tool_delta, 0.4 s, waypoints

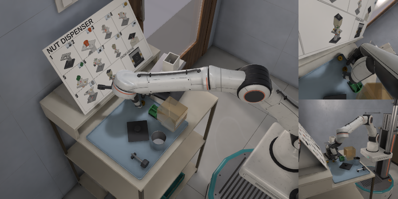R -36 1101 805, 11 99 -4, 27 1 96, 15, tips 21 40 176, 23 92 178, 8 62 106, -14 57 93, -30 56 84. Camera 1138, 0 81 59, 100 0 0

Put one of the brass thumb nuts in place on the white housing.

R501500510500500500501t500499500i500501500m500500500r500500500l500500500
